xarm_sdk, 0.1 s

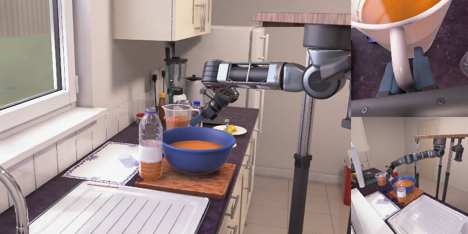R 346 -708 1046, 57 -47 -67, -63 -77 1, 16. Camera 1347 879 1565, -48 -84 -25, -87 49 2
arm.set_servo_cartesian([345.8, -708.0, 1046.0, 179.4, -47.6, -38.8])
arm.set_gripper_position(146)

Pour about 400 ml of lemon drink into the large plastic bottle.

arm.set_servo_cartesian([355.3, -711.2, 1070.9, 179.5, -49.0, -38.8])
arm.set_gripper_position(0)
